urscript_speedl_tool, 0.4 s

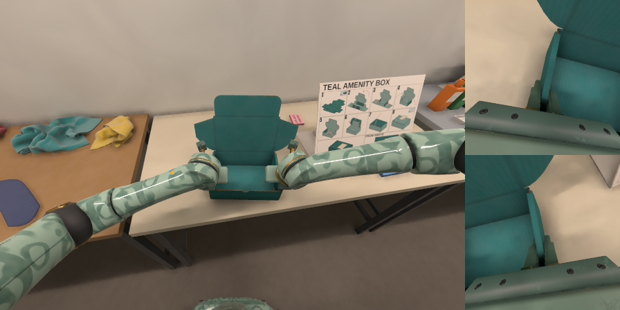R 155 514 349, 1 87 50, 100 0 -2, 9. L -70 516 349, 0 86 51, 100 0 -1, 9. Base. Head 0 49. Camera 1335, 0 75 66, 100 0 0

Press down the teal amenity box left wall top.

speedl(in_tool([-0.021, 0.001, 0.033, 0.00, 0.00, 0.00]), a=5) # right
rq_move(240) # right
speedl(in_tool([-0.023, 0.000, 0.038, 0.00, 0.00, 0.00]), a=5) # left
rq_move(240) # left
set_base([0.000, 0.000, 0.000])
set_head([0.00, 0.00])
